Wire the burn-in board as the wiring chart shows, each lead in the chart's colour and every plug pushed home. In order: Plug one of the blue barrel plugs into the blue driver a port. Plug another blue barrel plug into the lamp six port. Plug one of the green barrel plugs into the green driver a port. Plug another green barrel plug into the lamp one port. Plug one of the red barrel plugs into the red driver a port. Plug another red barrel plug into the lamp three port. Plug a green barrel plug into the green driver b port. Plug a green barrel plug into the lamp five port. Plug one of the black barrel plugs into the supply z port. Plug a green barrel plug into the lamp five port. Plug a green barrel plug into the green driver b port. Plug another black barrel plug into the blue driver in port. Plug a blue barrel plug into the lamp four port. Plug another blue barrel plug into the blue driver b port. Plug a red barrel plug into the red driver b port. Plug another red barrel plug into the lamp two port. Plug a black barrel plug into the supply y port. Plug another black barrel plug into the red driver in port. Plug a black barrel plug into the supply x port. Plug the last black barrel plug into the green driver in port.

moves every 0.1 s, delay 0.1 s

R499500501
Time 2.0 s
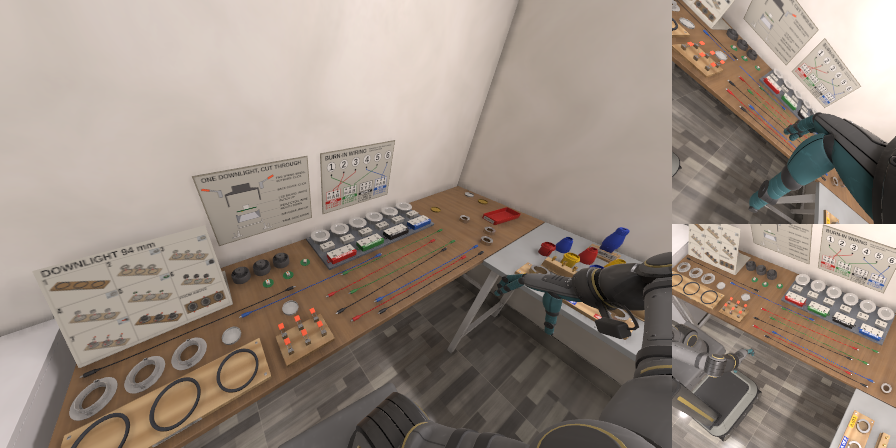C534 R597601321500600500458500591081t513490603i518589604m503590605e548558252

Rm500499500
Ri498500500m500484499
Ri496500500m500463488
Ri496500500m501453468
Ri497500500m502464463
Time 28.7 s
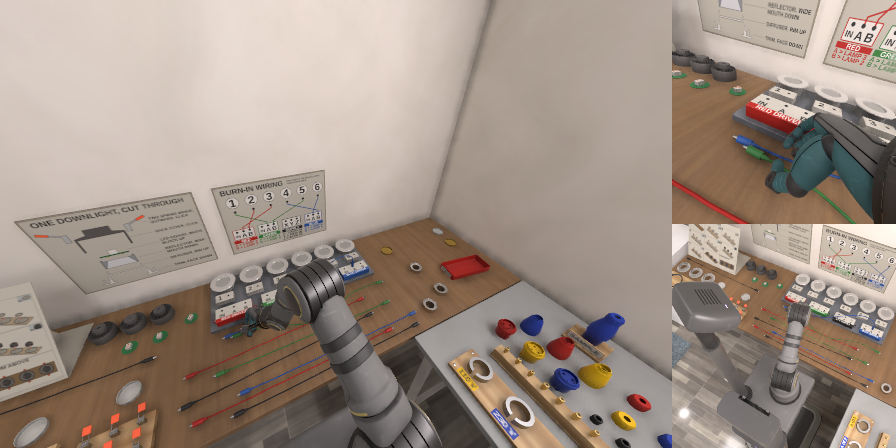C535 R423683357451584478458499591010t515523590i514556591m505536562e490580315

hold
hold
R491499498500498500500
R481499495500497500500
R471499492500496500500
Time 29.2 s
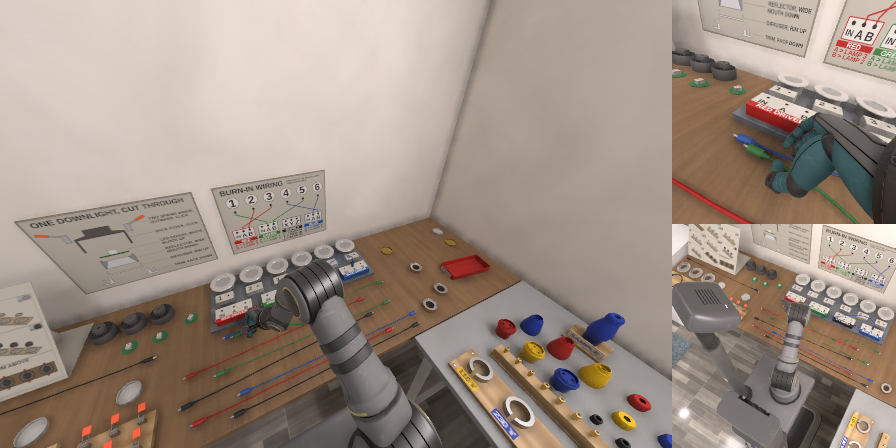C535 R422684357451584478458499591010t515523590i514556591m505536562e489580315

R468499492500495500500
R470500492
R476500493500497500500
R485499496
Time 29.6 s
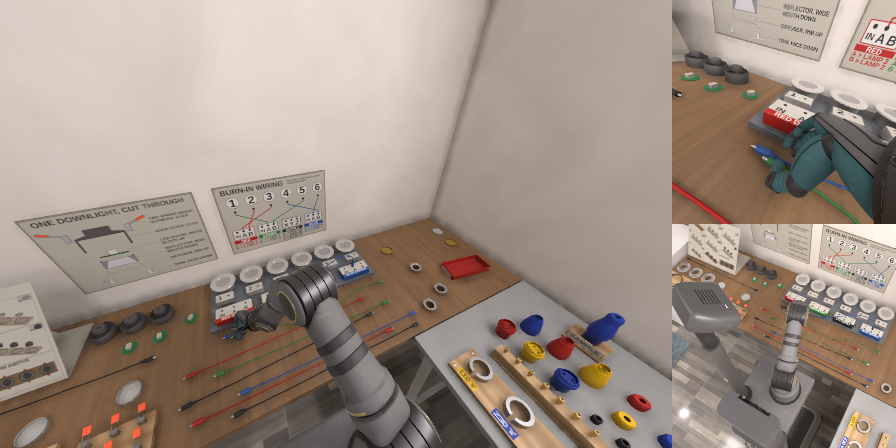C535 R413684354452584475453500588010t515523590i514556591m505536562e486583315

hold
R497499499
hold
hold
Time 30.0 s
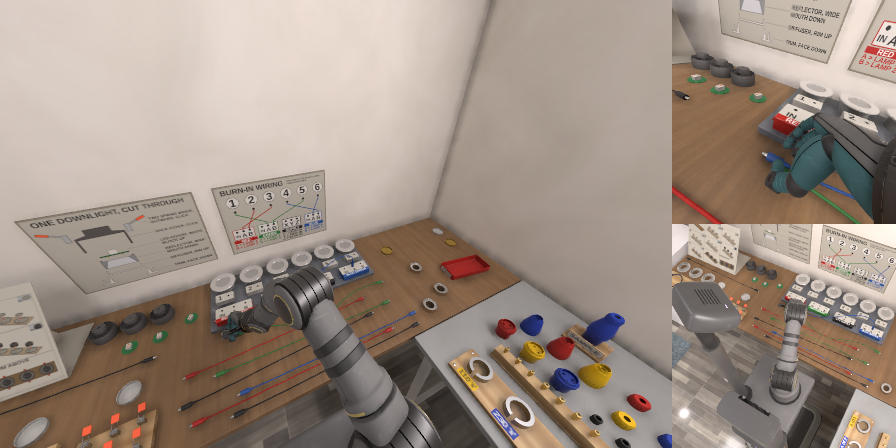C535 R409684353453584475452500588010t515523590i514556591m505536562e485584315

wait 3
R501499501
R502499501
hold
hold
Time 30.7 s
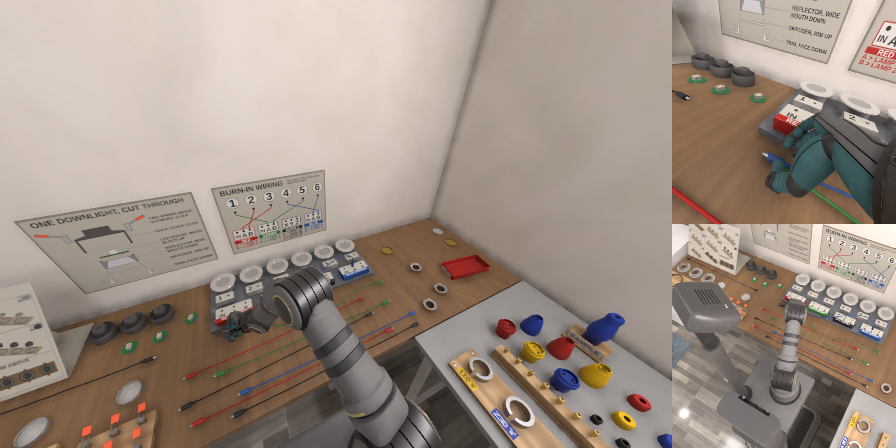C535 R409684353453584475452499588010t515523590i514556591m505536562e485584314

hold
R501505500499500500500
R501511500499501501500
R501514500
R501513500499501500500
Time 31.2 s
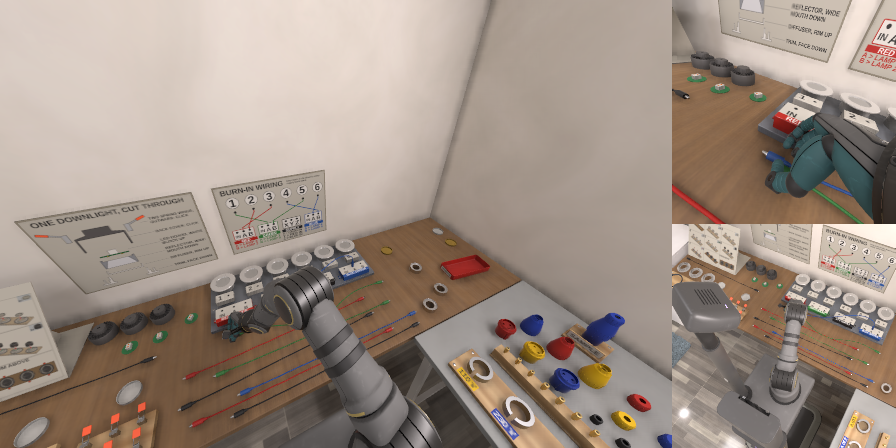C535 R409685353452584474452500588010t515523590i514556591m505536562e485585315

R501514501
R500510501i500501501
R500508501
R500507500
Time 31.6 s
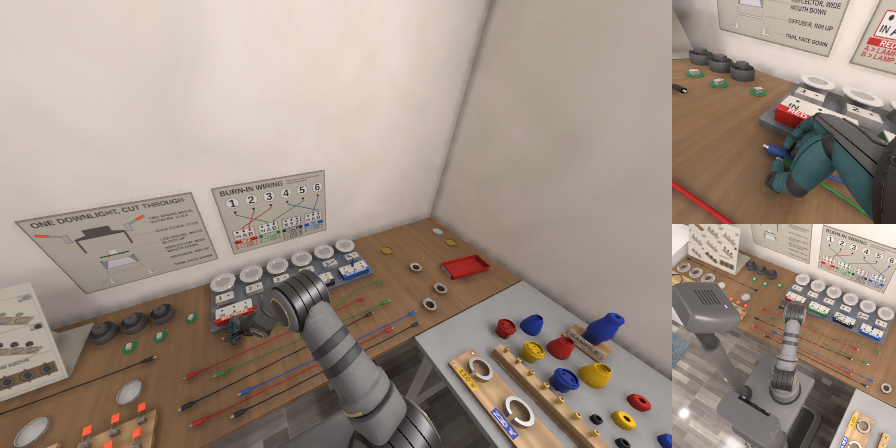C535 R410688353452584475453500588010t515523590i515555591m505536562e483587315

Ri499502500
hold
Ri499503501
hold
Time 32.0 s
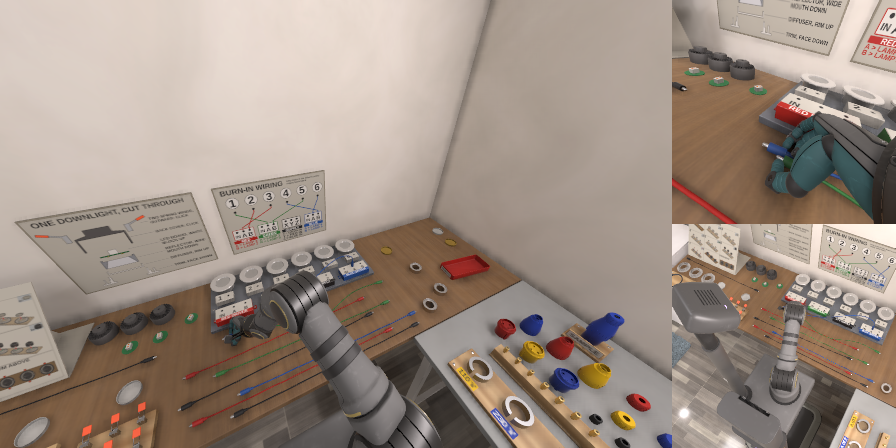C535 R409689353452584475453499588010t515523590i515555591m505536562e482588315

hold
Rt500505500i500496500
hold
Rt500503500i500499500
Rt500503498i500497498
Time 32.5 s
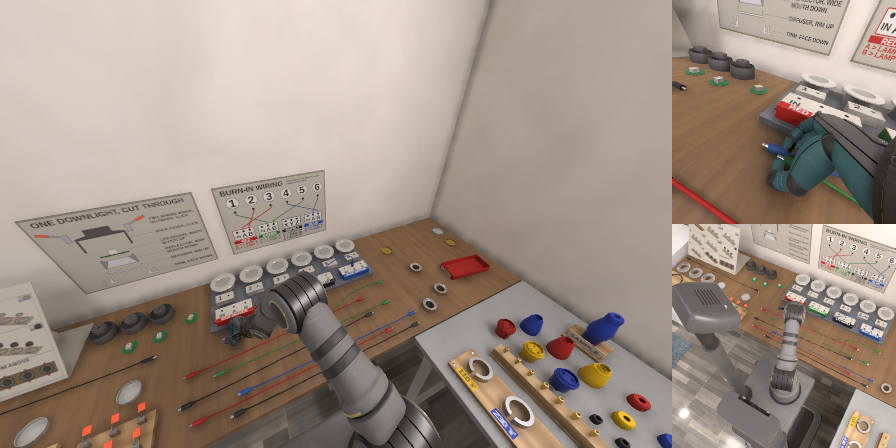C535 R409689353452584475453499588007t515525591i515553592m505536562e482588315

Rt501509495i502492495m500500498
R501502501t502515492i503487492m500500497
Rt502516492i503486493
Rt501516492i501486493m500500497
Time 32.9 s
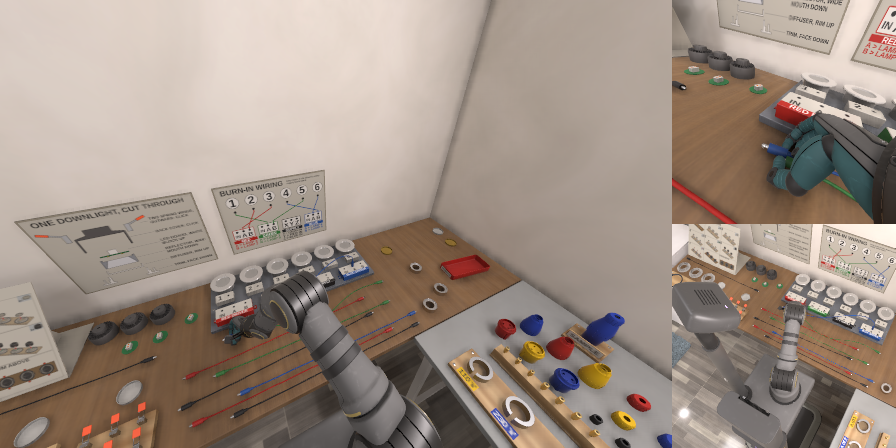C535 R409690353452584475453500588003t515528589i517551590m505536561e482588315

hold
Rt501516492i503486492m500500497
hold
Rm500500497
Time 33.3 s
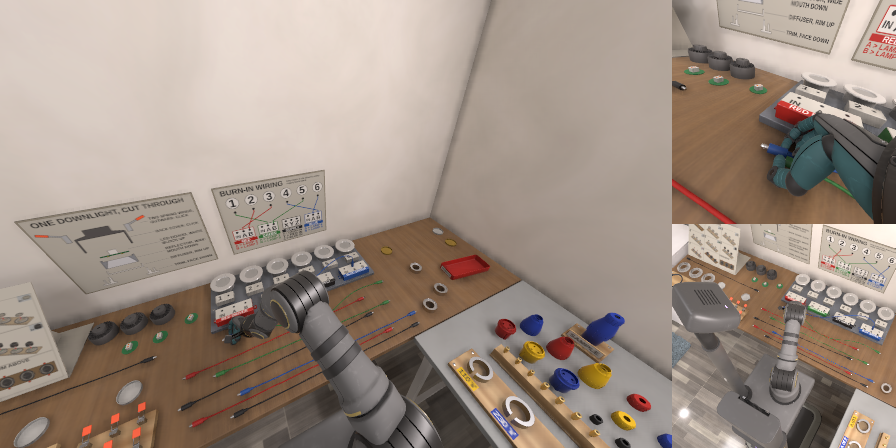C535 R409690353452584474453500588003t516528589i516550591m505537557e482588316

hold
Rm500500498
Rm500501498
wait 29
Rt500516491
hold
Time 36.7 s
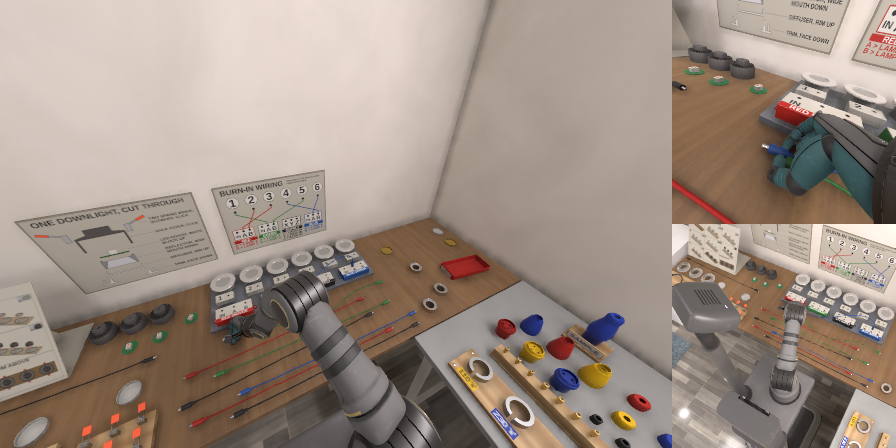C535 R409690353452584474453500588003t516528589i515550590m505538553e482588316

hold
Rt501515492i503486492
R501499500
R501494500
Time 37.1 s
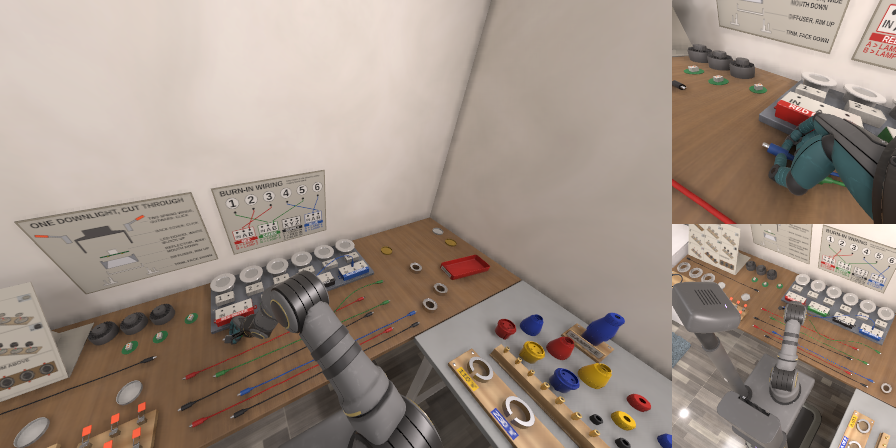C535 R410690353452584474453500588000t515531589i515549590m505538553e483588316

R501488500i503485491
R500482500
R500476501
R501471501
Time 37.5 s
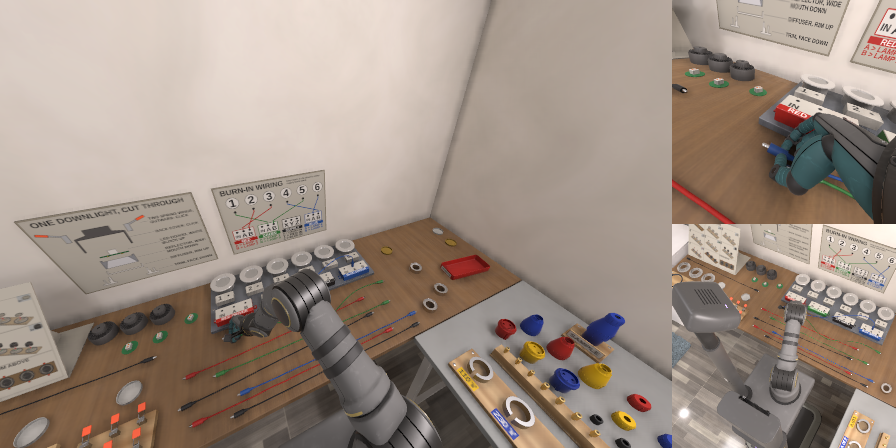C535 R410687352452584474453500588000t515531589i516549591m505538553e484586315

R501474501
R500481500
hold
hold
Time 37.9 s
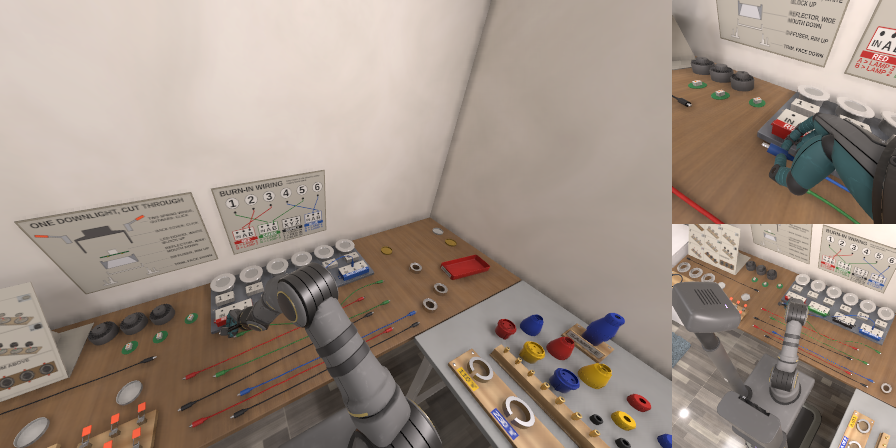C535 R410679353452584474453500588000t515531589i516549591m505538553e487581314

hold
R501499500
hold
hold
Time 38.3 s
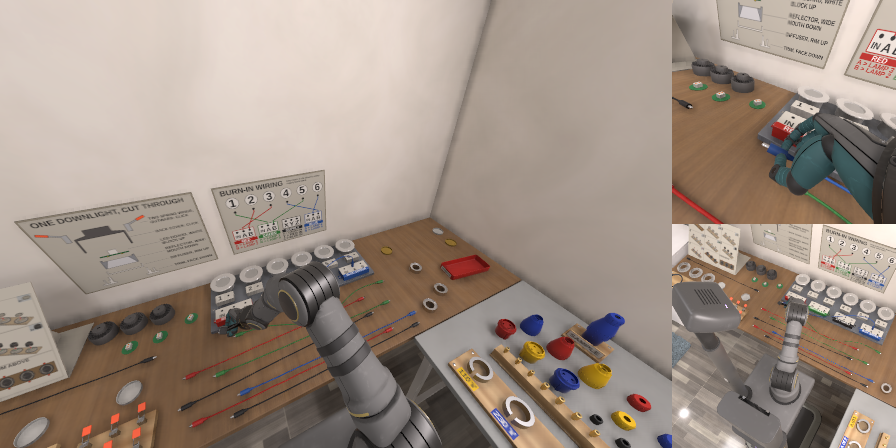C535 R410679353452584474453500588000t515531590i516549591m505538553e487580314

R503492502502499499500
R507482505506497497500
R516472511511495494500
R527466518515493491500e515473485
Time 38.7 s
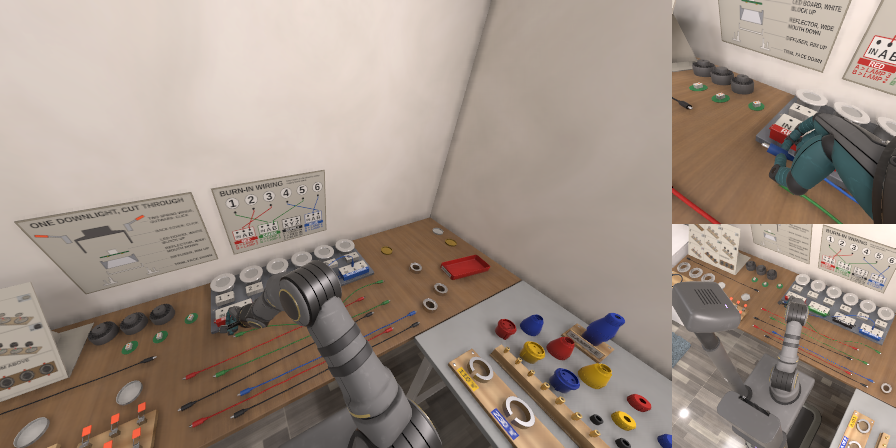C535 R411676353454585476452498588000t515531590i516549591m505538553e488579313

R537466525518491489500e520473486
R545468530519491488500
R549473533520491487500
R551477535520491487500
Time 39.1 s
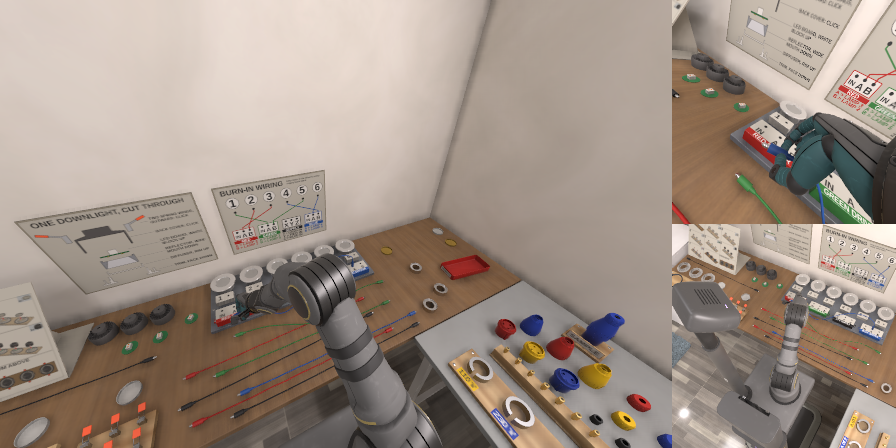C535 R422666361465593489443488582000t515531590i516549591m505538553e493571309

R551480536520490487500
R552482537520490487500
R552484537520490487500
R552485538520490487500
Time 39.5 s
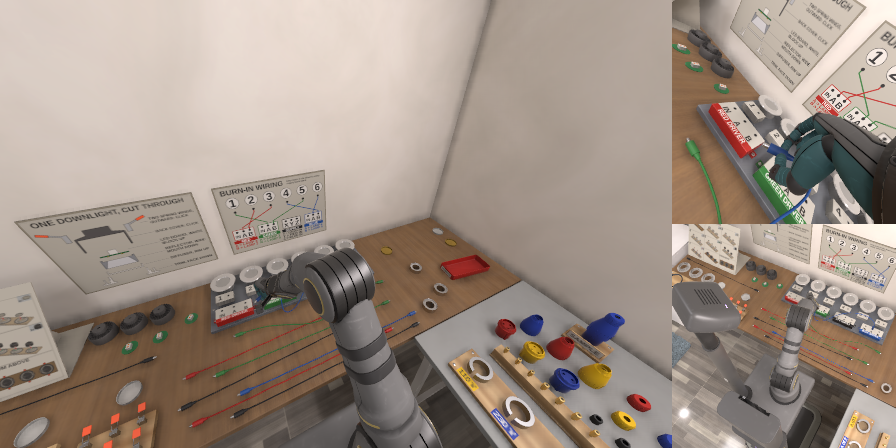C535 R438660373479597508433480572000t515531590i516549591m505538553e500566307

R552487538520490488500
R552488538520491488500
R552489539520491488500
R551489539520491487500
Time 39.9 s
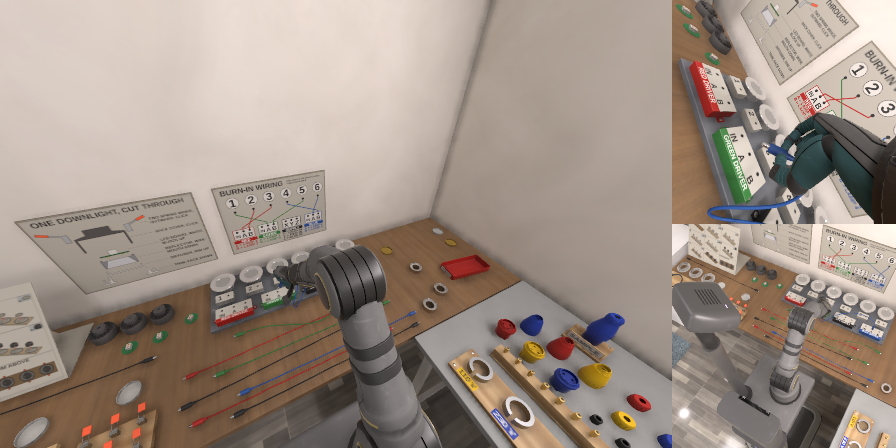C535 R455656385490596527423475559000t515531590i516549591m505538553e504564306

R551490540520491487500
R551491540520491487500
R551492540520490487500
R551492541520490488500e503510515
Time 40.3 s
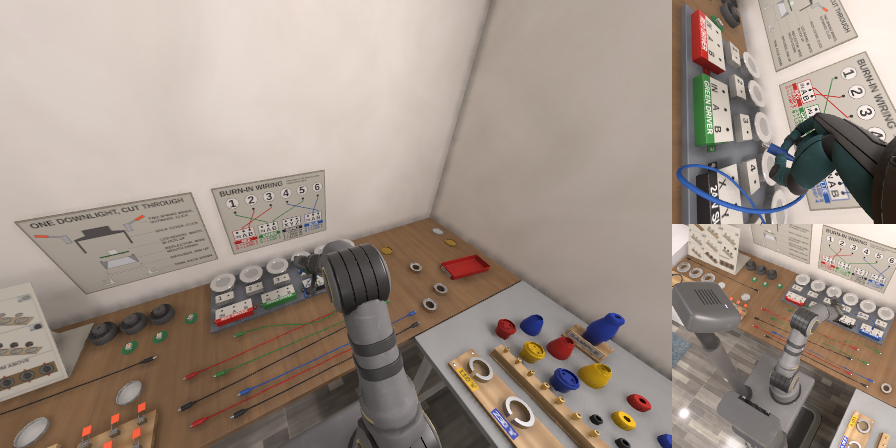C535 R471653398499589546414475546000t515531590i516549591m505538553e506565308

R550493541521490488500e504513518
R550494542521491488500e505515520
R550494542521491487500e508518523
R550495543521491487500e510521525
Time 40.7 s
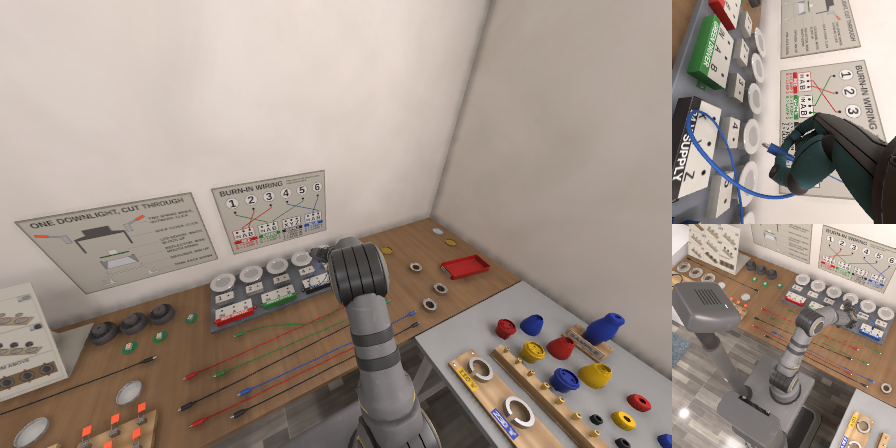C535 R486650411504576565407479531000t515531590i516549591m505538553e508568314

R549496543520490487500e511525527
R548498544520490488500
R547499545519491489500
R547501546518492490500
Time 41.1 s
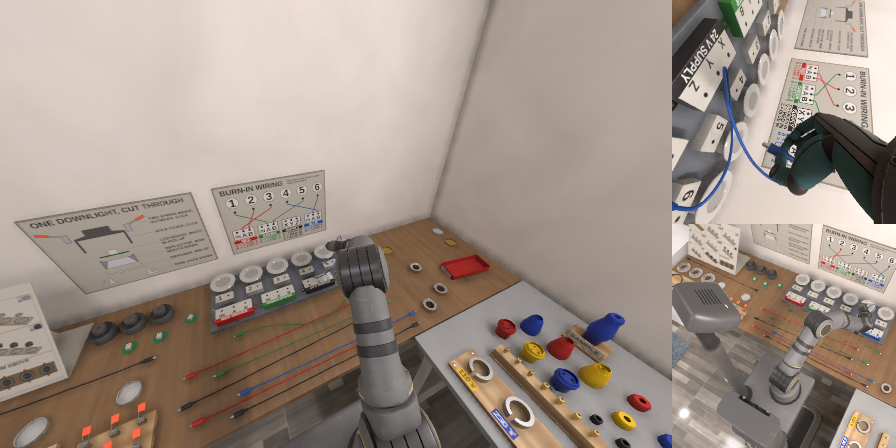C535 R503650422505560580402487516000t515531590i516549591m505538553e513577318

R546506548513494492500
R545513550508497495500
R537527544
R526541534
